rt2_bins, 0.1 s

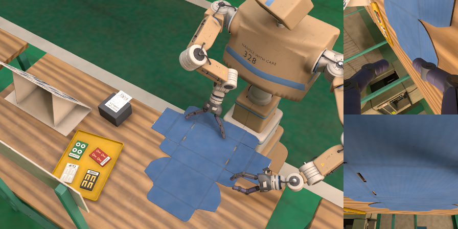R 367 -99 860, 60 6 -80, -10 100 1, 126, tips 0 -102 126, 0 101 129. L 552 177 935, 47 -82 -32, 13 42 -90, 32, tips 0 25 147, 0 -24 147. Base. Camera 1230 369 2333, -46 -36 -81, -61 79 0

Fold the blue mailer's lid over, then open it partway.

0 127 128 124 128 128 128 0 128 128 128 128 128 128 129 127 127 126 129 127 189 128 128 128 128 128 128 128 128 128
